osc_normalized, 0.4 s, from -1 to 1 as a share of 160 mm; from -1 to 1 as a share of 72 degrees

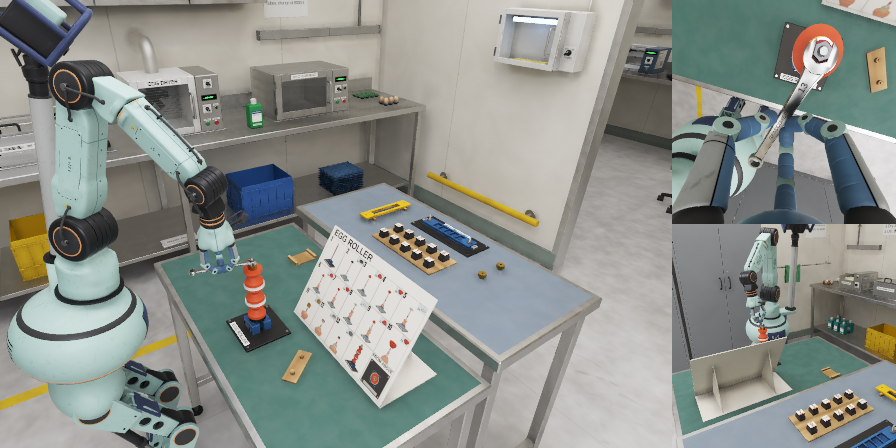R 245 -215 239, 8 13 -99, -26 -95 -15, 6, tips 0 -17 146, 6 6 142, -5 6 142. Base. Camera -50 -1179 902, 49 72 -48, 83 -56 1

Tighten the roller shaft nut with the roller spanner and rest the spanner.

[0.013, 0.064, 0.003, -0.002, -0.001, -0.097, 0.89, 0.000, 0.000, 0.000, 0.000, 0.000, 0.000, 0.000, 0.000, 0.000, 0.000, 0.000, 0.000]
